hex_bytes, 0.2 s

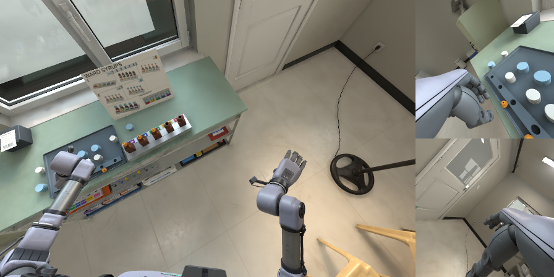R 325 671 142, 42 85 33, 49 -51 70, 96, tips 15 -12 123, 26 105 124, 5 106 125, -16 106 122, -40 102 103. L -638 784 105, 0 100 1, 92 0 39, 23, tips 15 -28 124, 22 -66 125, 5 -66 125, -11 -40 66, -27 -38 60. Base. Camera 916, 0 93 36, 100 0 0

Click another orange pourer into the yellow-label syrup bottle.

8008008008008008000008008008008008008008008008008008008008008008007DF7578F7808800729C11800800800800800800800800800800800800800800800800800800
